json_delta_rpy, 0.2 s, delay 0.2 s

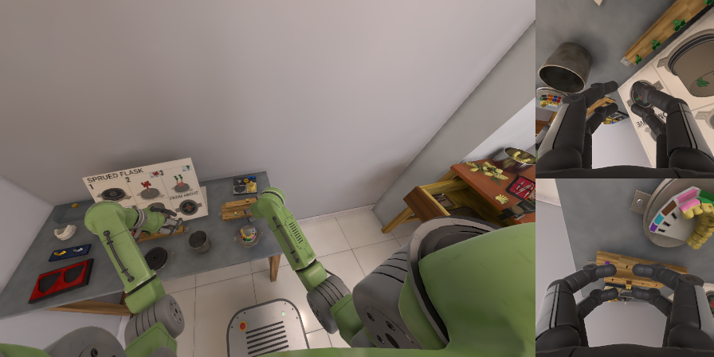R 505 -67 72, 41 12 -90, -28 96 0, 19, tips 19 -17 130, 18 17 131, -18 17 131, -18 -17 131. L 511 274 121, 32 -32 -89, 76 65 4, 19, tips 18 18 146, 18 -17 146, -18 -18 146, -18 18 146. Base. Camera 107 -17 781, 62 -15 -77, -23 -97 0

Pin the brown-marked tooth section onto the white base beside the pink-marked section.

{"right": {"position": {"x": 4.7, "y": -41.2, "z": 15.4}, "rotation": {"roll": -0.2, "pitch": -0.3, "yaw": 6.1}}, "left": {"position": {"x": 0.8, "y": -3.2, "z": -0.8}, "rotation": {"roll": 0.0, "pitch": 0.1, "yaw": -0.5}}}
